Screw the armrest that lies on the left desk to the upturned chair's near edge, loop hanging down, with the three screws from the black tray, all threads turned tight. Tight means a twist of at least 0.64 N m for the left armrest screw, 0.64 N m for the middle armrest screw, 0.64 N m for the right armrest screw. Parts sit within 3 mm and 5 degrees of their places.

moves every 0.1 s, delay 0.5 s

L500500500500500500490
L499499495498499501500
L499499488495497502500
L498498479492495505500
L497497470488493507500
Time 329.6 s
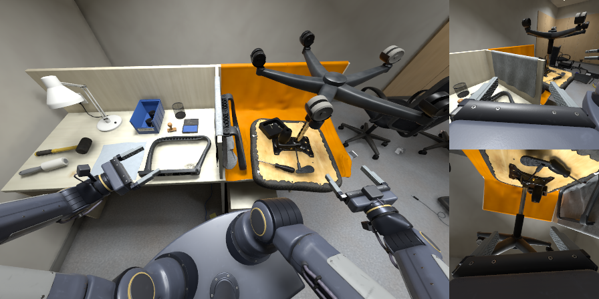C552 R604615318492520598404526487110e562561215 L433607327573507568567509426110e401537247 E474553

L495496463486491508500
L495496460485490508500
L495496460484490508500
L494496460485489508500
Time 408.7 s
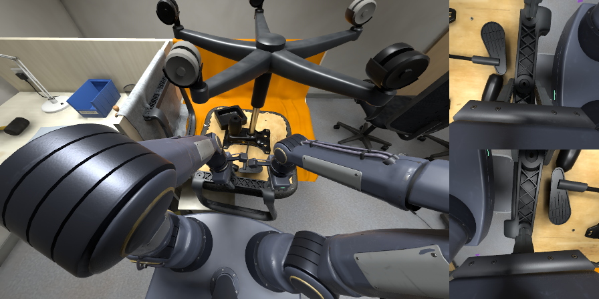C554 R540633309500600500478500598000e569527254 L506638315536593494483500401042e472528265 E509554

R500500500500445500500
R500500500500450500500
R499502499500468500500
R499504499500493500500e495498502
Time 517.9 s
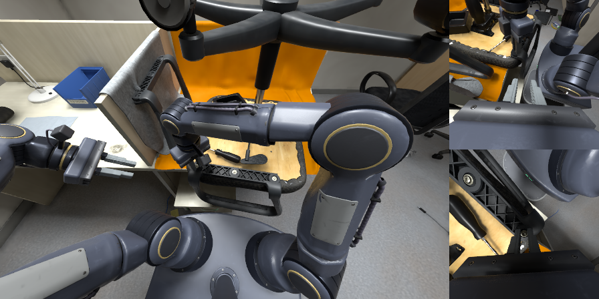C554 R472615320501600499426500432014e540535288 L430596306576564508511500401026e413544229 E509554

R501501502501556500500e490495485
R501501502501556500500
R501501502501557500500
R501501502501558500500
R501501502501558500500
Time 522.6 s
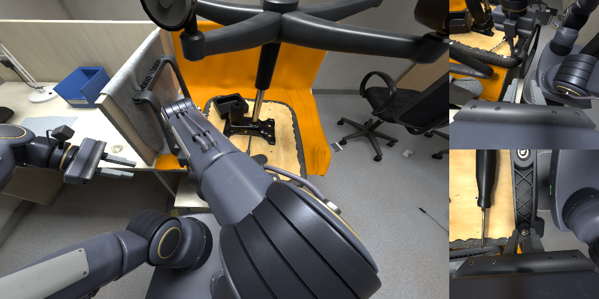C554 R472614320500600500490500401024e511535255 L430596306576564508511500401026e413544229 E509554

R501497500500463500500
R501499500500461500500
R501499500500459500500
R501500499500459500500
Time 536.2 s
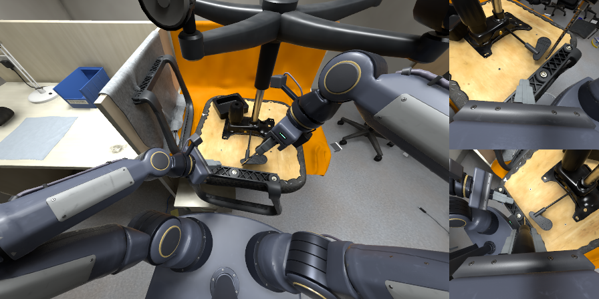C554 R526580313469595508568516572029e585533242 L493612320564567538551500414000e416537241 E509554

R510508496498503494500 L500500499
R504509498499501497500
hold
hold
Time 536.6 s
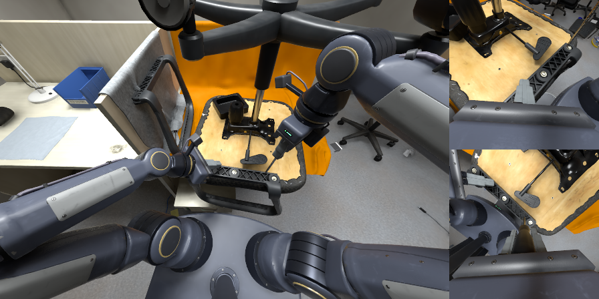C554 R537579309494600502581504559029e582532243 L493612320564567538551500414000e416537241 E509554

hold
hold
hold
hold
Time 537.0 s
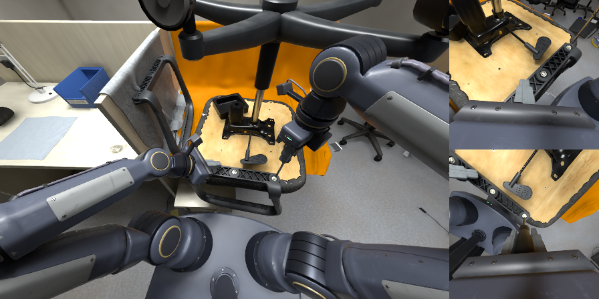C554 R540582308500600500583500556029e582532243 L493612320564567538551500414000e416537241 E509554

hold
L500500500
L500502500
L500503500
L500503499
L500503499
R500500499 L500503500
hold
L500502499
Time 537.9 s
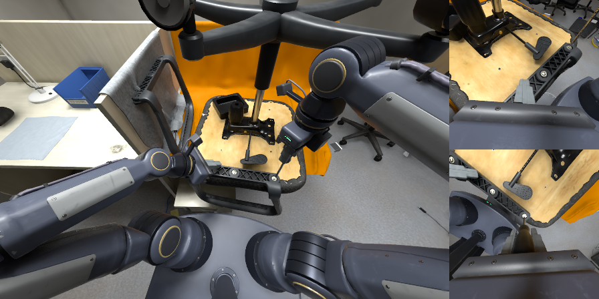C554 R540582308500600500583500556029e582532243 L493612320564567538551500414000e415537241 E509554

hold
hold
hold
L500502499
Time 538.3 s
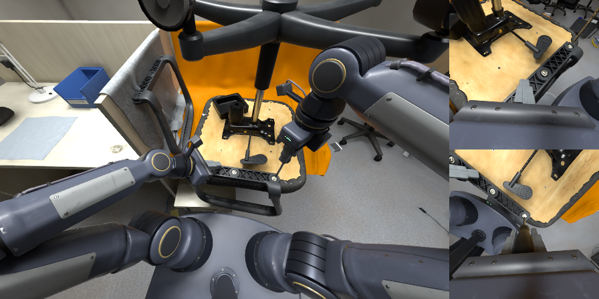C554 R540582308500600500583500556029e582532243 L493613320564567538551500414000e415536242 E509554

R500500501 L500503499
R501502502
R501504501 L500503499
R500504500
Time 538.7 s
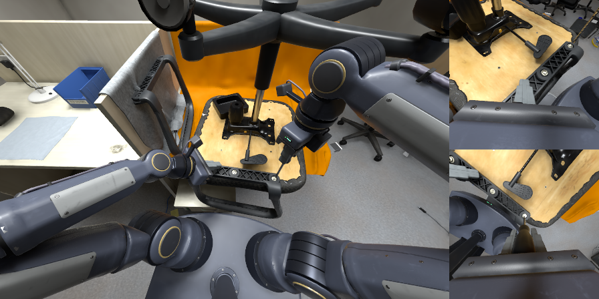C554 R540582308500600500583500556029e582532243 L493614320564567538551500414000e415536242 E509554

R500503500
R500503500
R500503500
hold
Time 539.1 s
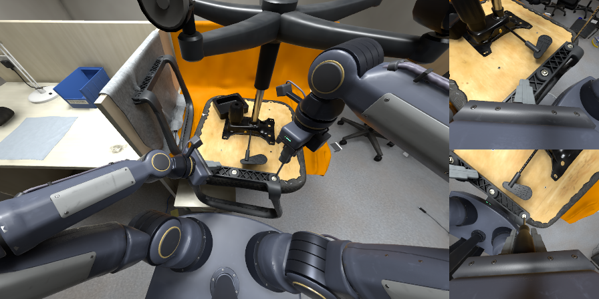C554 R540583309500600500583500556029e582532244 L492614320564567539551501414000e415536242 E509554

hold
hold
R501501500
R501502500500503500500
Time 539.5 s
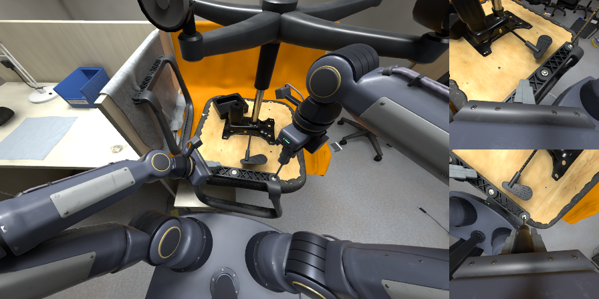C554 R540585309500600500583500556029e582532244 L492614320564567539551501414000e415536242 E509554

R500502500500514499500
R500501500500527499500 L500503499
R500499500500500500500
hold
R500500500
L500504499
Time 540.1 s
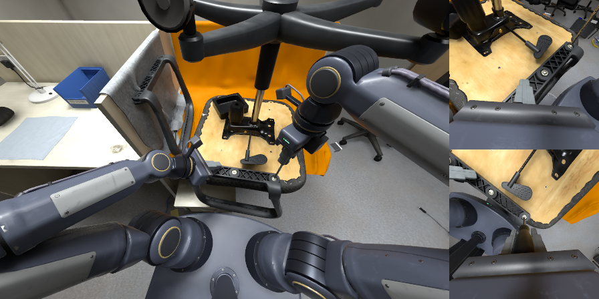C554 R540585309500600500587500549029e582532244 L492614320564567539551501414000e415536243 E509554

hold
hold
R500501500
R500504500
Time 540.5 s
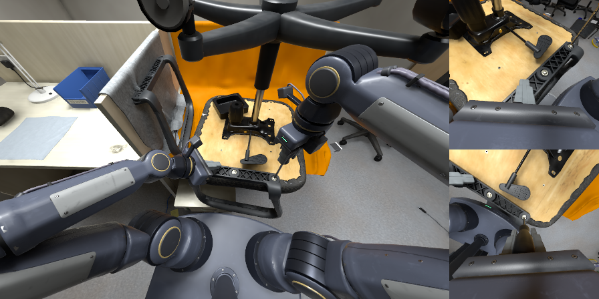C554 R540585309500600500587500549027e582532244 L492614320564566539551501414000e415537242 E509554

R500507500 L500503499
R500509500
R500510500500503500500
R500511500500508500500 L501503499
R500511499500511500500 L501504499
R501510500499513500500
R501510500499513500500
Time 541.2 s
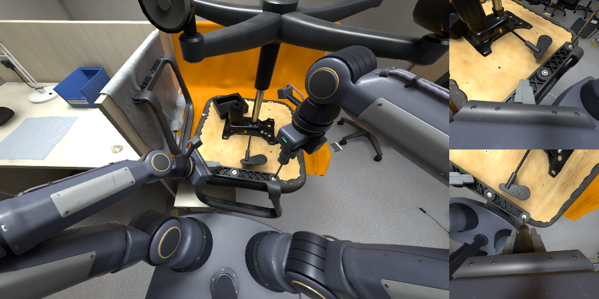C554 R540585309500600500587500549027e582531244 L492614321564566539551501414000e415536243 E509554

R501510500499513500500 L500503500
R501510499499511500500
hold
hold
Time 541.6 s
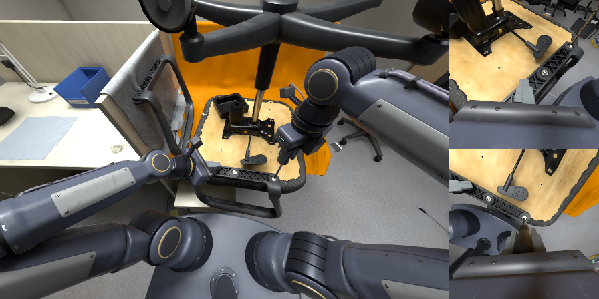C554 R540585309500600501593500537027e582532244 L493614321564566539551501414000e415536243 E509554

hold
R501510499499506500500
R501510499499509500500
R501510499499510500500
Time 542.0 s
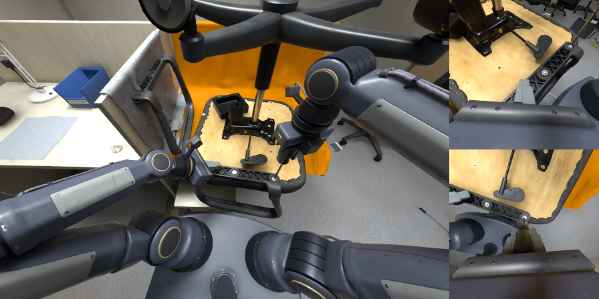C554 R540585309500600501596500526027e582532244 L492614321564566539551501414000e415536243 E509554

R502510500498510501500
R502510500498508501500
hold
hold
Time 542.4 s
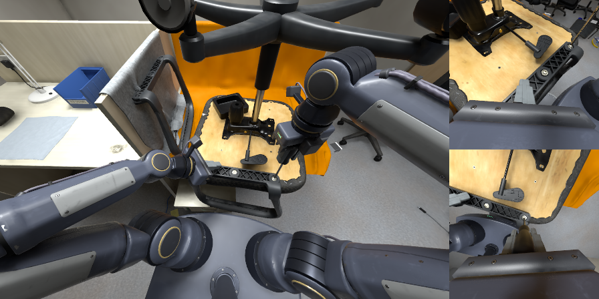C554 R540585309500600501598499522027e582532244 L492614321564566539551501414000e415536243 E509554

R501496498499501500500 L500494499
R499484499499497500500 L497486499500501500526
R495482498500485500500 L486481498500504500500
R489488500501473500500 L473482496499507500500
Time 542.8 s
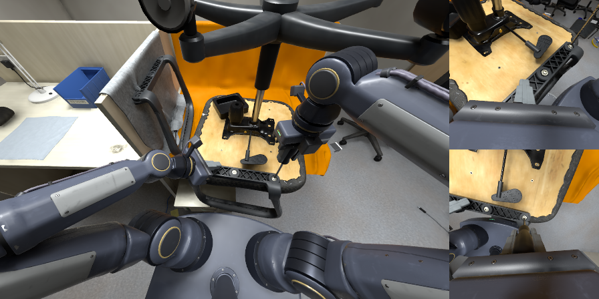C554 R540585309500600501599500515027e582532244 L492614321564566539551501414000e415536243 E509554

R485495501501465499500 L463484495500509500500
R484498500502460499500 L456486495500510500500
R485499499502459500500 L453487494500511500500
R485499499502459500500 L453487494500512500500
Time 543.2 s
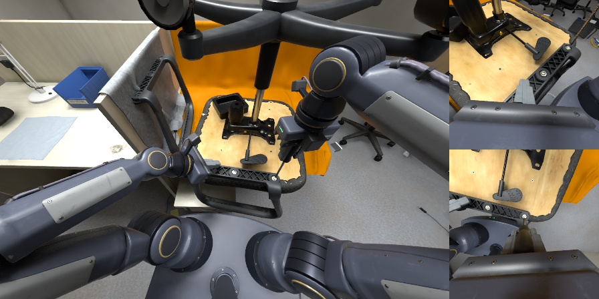C554 R539580309499600500597500525027e581531244 L490609320565567537549500413000e415539236 E509554

R484499500502458499500 L453487494500512500500e496500503
R485499500502459499500 L454487494500512499500e494499508
R485499500502459499500 L456487494500511499500
R485498500502459499500 L459488495500510499500
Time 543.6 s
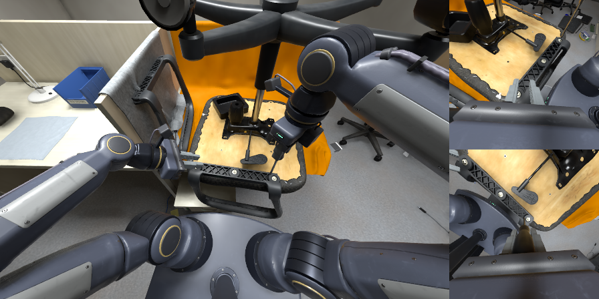C554 R533579309500600502568499573027e579530246 L472602318570566527536500407026e415543228 E509554

R485498500502459498500 L468491496500508500500
R485499501502459498500 L479494498500506500500
R485499501502458498500 L490497499
R486499500502459498500 L498500499
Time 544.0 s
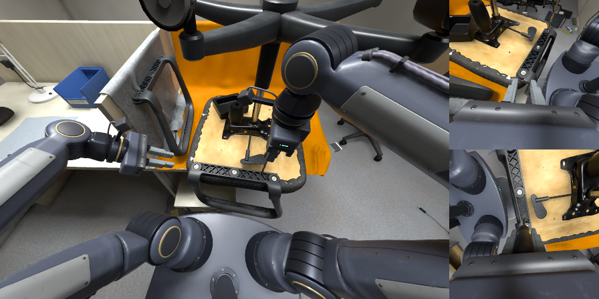C554 R526578309499600505512495599027e577529247 L452596315575565515519500402026e414542230 E509554

R485499500502458497500
R484499499503458497500
R485499499503459497500e490497502
R486499500502460497500
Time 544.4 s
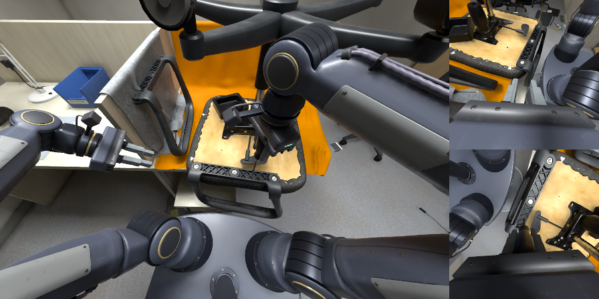C554 R519578309499600507452493588027e574528249 L442593314576564508511500401026e413541234 E509554

R486499500502463497500
R488502500502468497500
R493507501501478498500
R497511502500491499500
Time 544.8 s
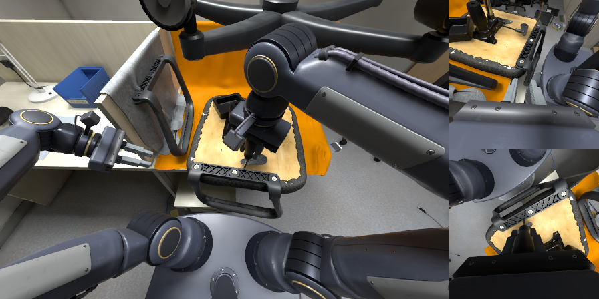C554 R512578309498600509409495542027e570527251 L442594314576565508511500401026e413541234 E509554

R499508500500497500500
hold
hold
hold
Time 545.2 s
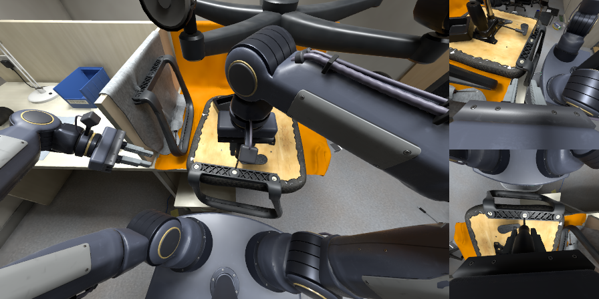C554 R507579310498599511400499496027e567527253 L442594314576565508511500401026e413541234 E509554

hold
hold
hold
hold
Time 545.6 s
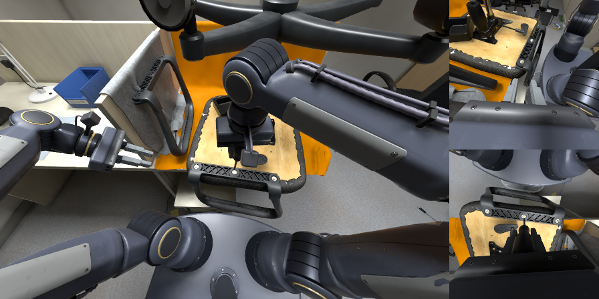C554 R506581310498599511400499494027e567527253 L442594314576565508511500401026e413541234 E509554

R502500500
L501499500
hold
hold
L501500500
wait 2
R501501500
R500503501
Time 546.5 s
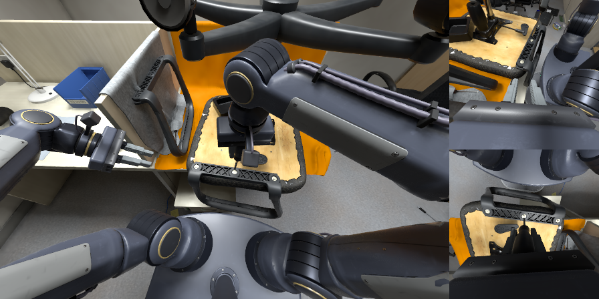C554 R507581310498599511400499494027e567527253 L442594314576565508511500401026e413541234 E509554

R500504501
R500504500
R501503500
R501503500
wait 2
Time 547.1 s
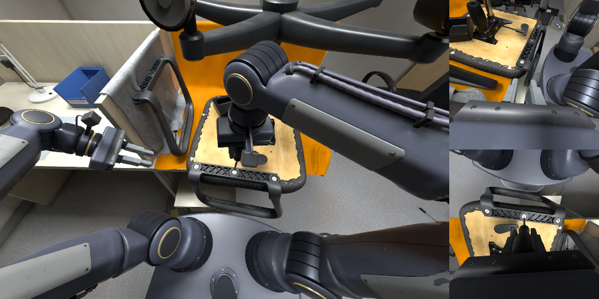C554 R507583311498599511400499494027e567527253 L442594314576565508511500401026e413541234 E509554

hold
R500502499500524502500
R500502500499549505500
R500502500499558506500
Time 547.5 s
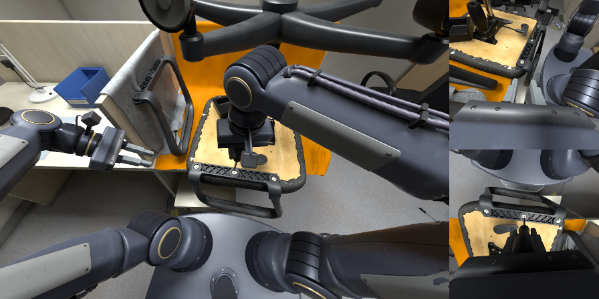C554 R507583311498599511400498494027e567527253 L442594314576565508511500401026e413541235 E509554

R501502500499559507500
R502503500499559507500
R502502501498559507500
R501502501498559506500e495500497
R501503500498560506500
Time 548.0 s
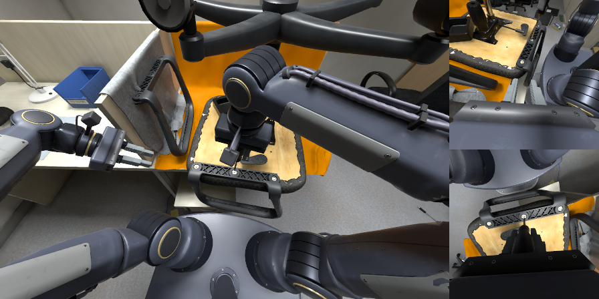C554 R506583311498599511413493549027e566526253 L442594314576565508511500401026e413541235 E509554

R501503499499560506500
R502503499499559507500
R502503500498558507500
R501503500498559507500
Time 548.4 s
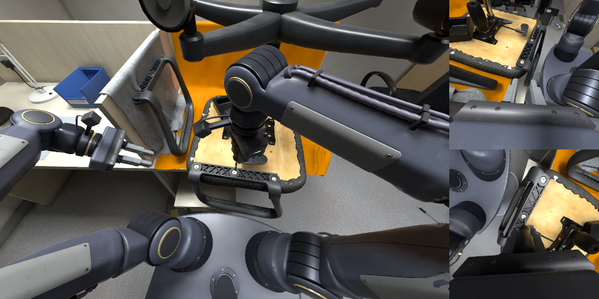C554 R507583311498599511483489598027e566526252 L442594314576565508511500401026e413541234 E509554

R500503500498559506500e495499496
R501503498499559507500
R501503499499559507500
R501503500498558507500
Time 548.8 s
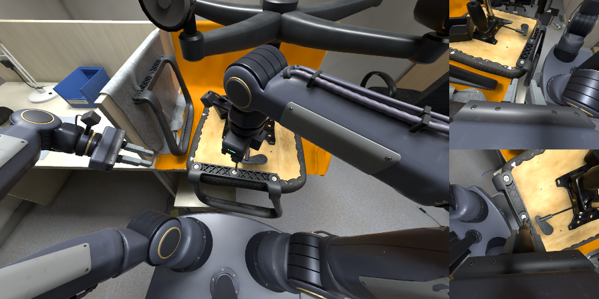C554 R507583311498599511566493575027e565526251 L442593314576565508511500401026e413541235 E509554

R500503500498560507500
R501503499499559507500
R501503499499559507500e496499495
R500503499499558507500
